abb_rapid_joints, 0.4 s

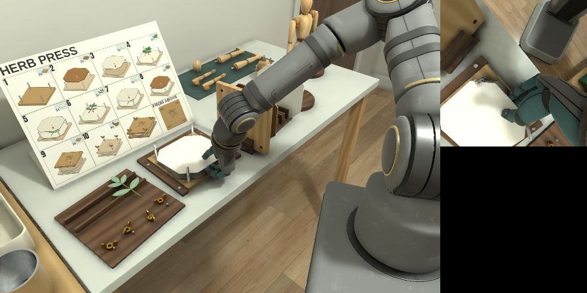R joints 82 62 63 124 -104 44 -110, 447 -184 39, 78 -33 -53, -49 19 -85, 12, tips 13 27 104, 18 52 105, 3 52 105. Torso joints 579. Base. Camera 186 409 586, 29 -74 -61, -94 -34 -2
MoveAbsJ [82.2,62.4,62.6,123.7,-104.0,43.7,-109.9], vmax, fine, tool0;
g_MoveTo 12.1;
Set_thumb [12.7,27.1,104.1];
Set_index [17.8,52.1,105.5];
Set_middle [3.4,51.6,105.4];
Set_torso [579.0];
Set_base [0.0,0.0,0.0];

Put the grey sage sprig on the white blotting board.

MoveAbsJ [83.9,61.4,62.8,127.0,-105.9,43.6,-107.5], vmax, fine, tool0;
g_MoveTo 12.2;
Set_thumb [12.8,27.1,104.2];
Set_index [17.7,52.5,105.5];
Set_middle [3.3,51.9,105.4];
